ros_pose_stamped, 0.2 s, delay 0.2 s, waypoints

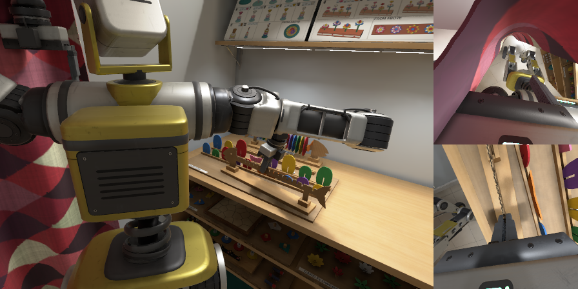R 296 -419 92, 22 14 -97, 54 -84 0, 3. L 186 212 433, 0 0 -100, 0 -100 0, 110. Base. Camera -441 -54 520, 90 -21 -38, -21 -98 3
right_pose: {position: {x: 0.2955, y: -0.4191, z: 0.0917}, orientation: {x: -0.951, y: -0.279, z: -0.126, w: 0.038}}
right_gripper: {position: 0.0035}
left_pose: {position: {x: 0.1861, y: 0.2124, z: 0.4334}, orientation: {x: 1.000, y: 0.001, z: 0.001, w: 0.000}}
left_gripper: {position: 0.1100}
base: {forward: 0.0000, left: 0.0000, turn_left: 0.000}

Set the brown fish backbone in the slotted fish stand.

right_pose: {position: {x: 0.2955, y: -0.4189, z: 0.0922}, orientation: {x: -0.950, y: -0.283, z: -0.126, w: 0.039}}
right_gripper: {position: 0.0135}
left_pose: {position: {x: 0.1863, y: 0.2119, z: 0.4333}, orientation: {x: 1.000, y: 0.001, z: 0.001, w: 0.000}}
base: {forward: -0.0006, left: 0.0000, turn_left: 0.000}
